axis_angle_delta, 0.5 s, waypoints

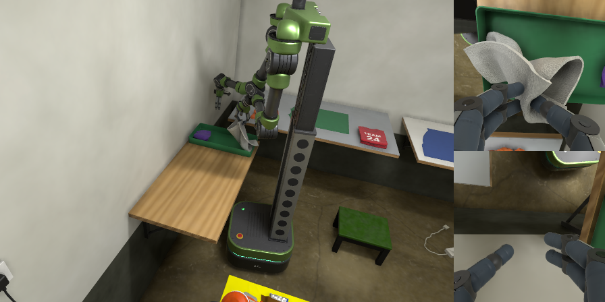R 447 -547 911, 3 20 -98, 0 98 20, 36, tips 0 -27 146, 12 26 147, -12 26 147. L 242 -198 999, 3 -13 -99, 98 -17 5, 4, tips 0 7 145, 12 -15 146, -12 -15 147. Base. Camera 178 1522 1959, 7 -82 -57, -99 -13 7

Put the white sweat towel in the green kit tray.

right position: 0.0 0.0 0.0; gripper: 3.7; thumb: 0.0 0.0 0.0; index: 0.0 0.0 0.0; middle: 0.0 0.0 0.0
left position: 11.5 -2.0 -10.9; rotation: -0.18 -0.98 0.05 9.5; gripper: 0.0; thumb: 0.0 -0.7 -0.3; index: 0.0 0.6 -0.2; middle: 0.0 0.7 -0.2
base: 0.0 0.0 0.0
